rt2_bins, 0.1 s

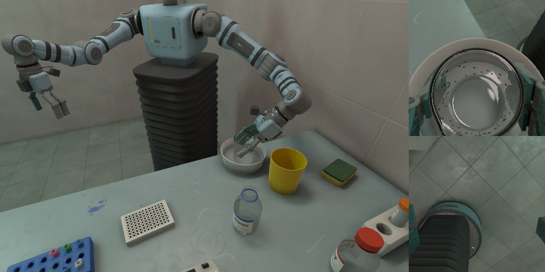R 553 -212 166, 0 0 -100, 0 -100 0, 120. L 353 441 67, 23 -63 -74, -94 -34 0, 69. Camera 950 590 533, -74 -36 -57, -42 91 -3

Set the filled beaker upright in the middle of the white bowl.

0 128 128 128 128 128 128 0 128 128 128 128 128 128 126
